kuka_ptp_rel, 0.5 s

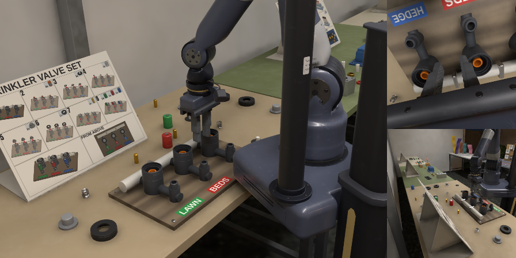R joints -45 23 122 1 35 18, 262 205 109, 0 1 -100, -45 89 1, 30. Torso joints 541. Base. Camera -694 640 646, 82 -36 -44, -42 -91 -5

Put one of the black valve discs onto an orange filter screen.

PTP_REL {A1 24.41, A2 -2.75, A3 6.22, A4 0.23, A5 -3.45, A6 -24.60}
